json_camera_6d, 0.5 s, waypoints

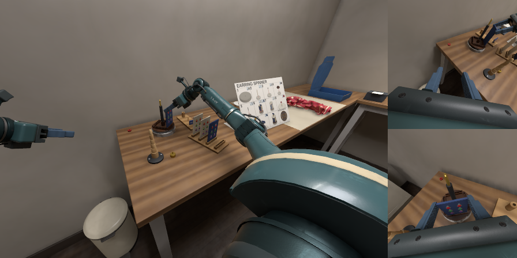R -128 -113 711, -77 38 51, 31 -49 82, 69. L -438 13 447, 22 9 97, 96 13 -23, 45. Base. Head -45 31. Camera 1281, 0 -86 -51
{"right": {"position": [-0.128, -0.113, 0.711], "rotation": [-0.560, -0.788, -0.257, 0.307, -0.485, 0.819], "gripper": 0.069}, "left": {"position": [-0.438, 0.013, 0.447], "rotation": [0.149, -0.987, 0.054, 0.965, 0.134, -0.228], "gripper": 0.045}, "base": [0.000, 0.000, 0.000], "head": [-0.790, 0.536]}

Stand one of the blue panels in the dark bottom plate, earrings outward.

{"right": {"position": [-0.128, -0.115, 0.713], "rotation": [-0.571, -0.770, -0.285, 0.249, -0.494, 0.833], "gripper": 0.059}, "left": {"position": [-0.438, 0.014, 0.447], "rotation": [0.155, -0.986, 0.062, 0.964, 0.137, -0.226], "gripper": 0.045}, "base": [0.000, 0.000, 0.000], "head": [-0.788, 0.537]}
